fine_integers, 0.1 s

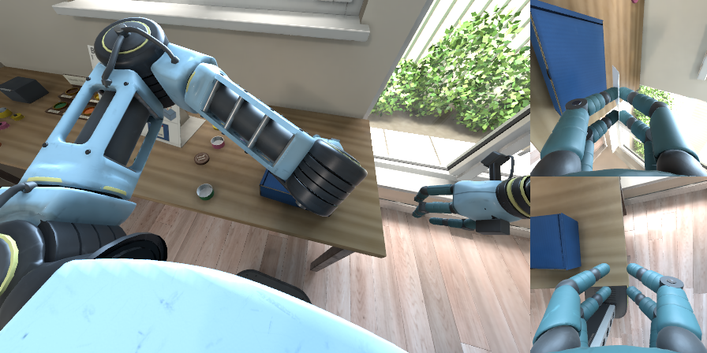R 396 -260 172, 25 17 -95, 1 -98 -18, 21, tips 19 -19 131, 19 19 131, -19 19 131, -19 -19 131. L 420 -1 224, 76 0 -65, 65 0 76, 0, tips 19 6 130, 19 -6 130, -19 -5 130, -19 7 130. Base. Head 20 55. Camera 120 23 536, 53 20 -82, 34 -94 0
39634,-25979,17239,-29397,245,-3818,2132,1864,-1895,13131,1857,1857,13097,-1857,1908,13114,-1857,-1910,13099,42047,-113,22352,17035,17041,7873,0,1875,596,13013,1857,-572,13002,-1857,-498,13011,-1857,650,12998,0,0,0,3522,9646

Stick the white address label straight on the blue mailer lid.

40007,-25180,17162,-29480,241,-3721,2176,1864,-1908,13068,1857,1894,13107,-1857,1874,13125,-1857,-1876,13110,42348,347,21434,17058,17020,7945,2,1870,-293,12615,1857,458,12565,-1857,649,12440,-1857,-930,12115,4,-12,0,3518,9646
